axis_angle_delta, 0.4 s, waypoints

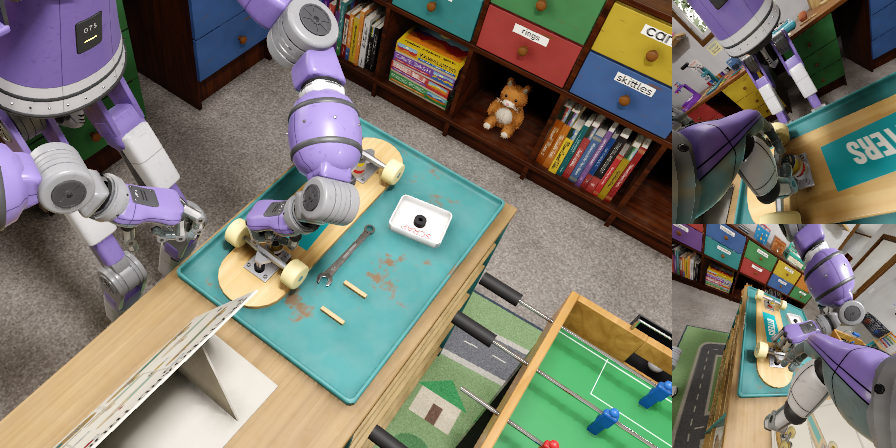R 334 -148 176, 0 0 -100, 50 87 0, 74, tips 14 2 124, 24 91 126, 7 92 125, -10 40 66. L 422 17 64, 0 0 -100, 98 20 0, 8, tips 19 -30 106, 19 -61 108, 7 -44 64, -10 -42 57. Base. Camera 827 -477 967, -30 53 -79, 80 59 9

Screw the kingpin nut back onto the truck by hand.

right position: 0.0 0.0 0.0; gripper: 7.5; thumb: 0.0 0.0 0.0; index: 0.0 0.0 0.0; middle: 0.0 0.0 0.0; ring: 0.0 0.0 0.0
left position: 0.4 0.2 0.0; rotation: 0.00 0.00 1.00 54.1; gripper: 0.7; thumb: -0.1 -0.1 0.0; index: -0.1 -0.2 0.0; middle: 0.0 0.1 1.0; ring: 0.0 0.2 0.9
base: 0.0 0.0 0.0
